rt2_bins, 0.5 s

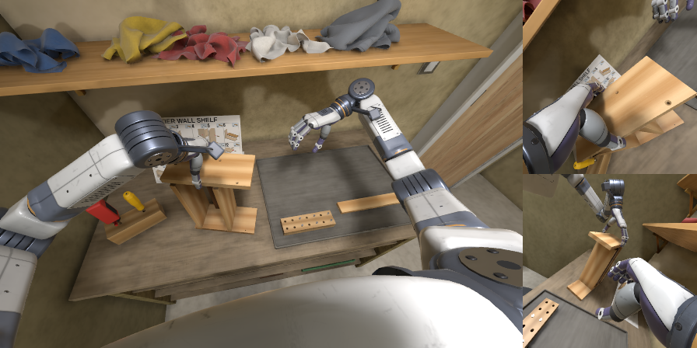R 521 -265 310, -19 39 -90, 2 92 39, 68, tips 15 5 125, 21 88 125, 4 88 125, -12 89 122, -27 90 109. L 476 58 339, -2 3 -100, -93 36 3, 96, tips 16 1 125, 21 -117 116, 4 -117 118, -13 -117 115, -28 -111 96. Base. Head -14 52. Camera 123 -18 740, 60 -15 -79, -24 -97 0

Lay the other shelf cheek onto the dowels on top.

0 128 128 128 128 128 128 73 128 128 128 128 128 128 128 128 128 128 128 128 128 128 128 128 128 125 128 128 128 21 127 128 128 128 128 128 128 128 128 128 128 128 128 128 128 128 128 128 128 128
